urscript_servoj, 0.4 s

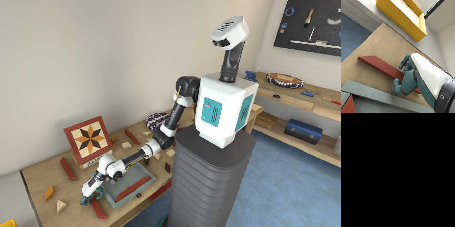R joints 9 12 75 10 -48 3, 494 -328 14, 0 0 -100, 100 -9 0, 19, tips 17 23 106, 17 71 108, 6 43 74, -10 40 66, -22 39 59. Torso joints 448. Base. Camera 678 330 884, -64 -60 -48, -71 71 7
servoj([0.1656, 0.2042, 1.3092, 0.1752, -0.8353, 0.0449])
rq_move(204)
set_thumb([0.017, 0.023, 0.106])
set_index([0.017, 0.071, 0.108])
set_middle([0.006, 0.043, 0.074])
set_ring([-0.010, 0.040, 0.066])
set_little([-0.022, 0.039, 0.059])
set_torso([0.448])
set_base([0.000, 0.000, 0.0000])

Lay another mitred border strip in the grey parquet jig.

servoj([0.1707, 0.1994, 1.2735, 0.1773, -0.7992, 0.0272])
rq_move(218)
set_thumb([0.017, 0.024, 0.106])
set_index([0.017, 0.066, 0.108])
set_little([-0.021, 0.039, 0.060])
